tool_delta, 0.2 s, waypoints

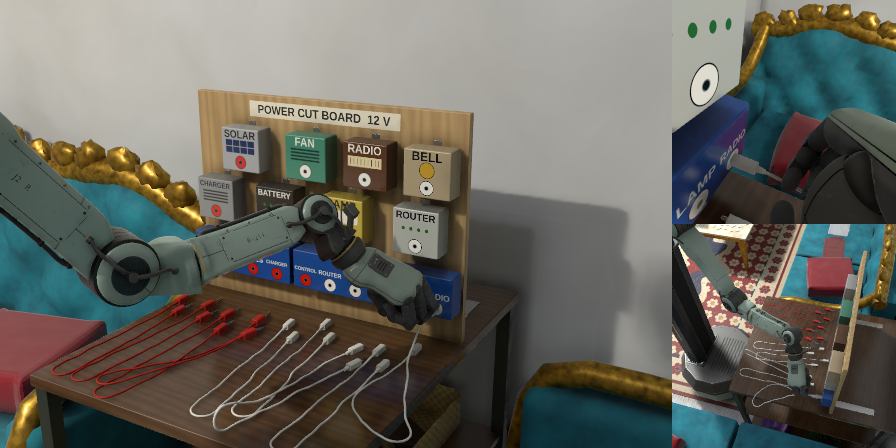R 122 611 1334, 22 93 31, 86 -4 -51, 3, tips 22 41 129, 24 73 130, 8 53 90, -14 48 80. Base. Camera 694, 0 31 95, 100 1 0

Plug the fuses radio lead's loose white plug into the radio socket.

R504498531500500499500t500499500i500500500m500500500r500500500
